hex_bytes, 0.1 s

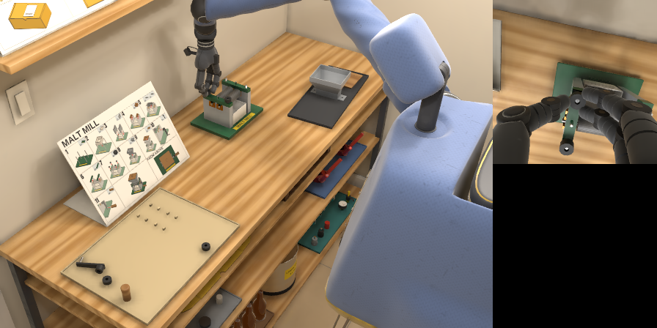R -135 1150 1870, -1 100 0, 43 0 90, 14, tips 0 -18 175, 15 20 177, -15 17 176. Base. Camera 1297, 0 63 78, 100 -1 0

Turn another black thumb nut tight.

8008008008018008C7FFD800800800800800800800800800800800800
